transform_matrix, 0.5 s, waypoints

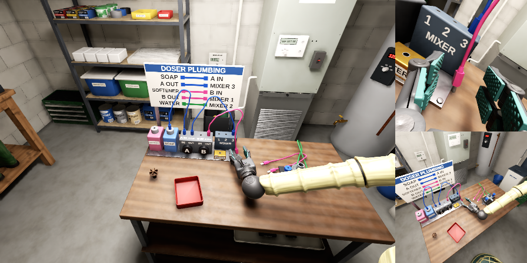R 745 -324 62, 97 -11 -21, -6 -97 23, 57. Camera 135 -16 731, 76 -13 -63, -17 -98 0
matrix: 0.231 -0.064 0.971 0.745 0.205 -0.972 -0.113 -0.324 0.951 0.225 -0.211 0.062; gripper: 0.057

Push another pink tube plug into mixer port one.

matrix: 0.216 -0.060 0.974 0.787 0.183 -0.978 -0.101 -0.331 0.959 0.200 -0.200 0.047; gripper: 0.035
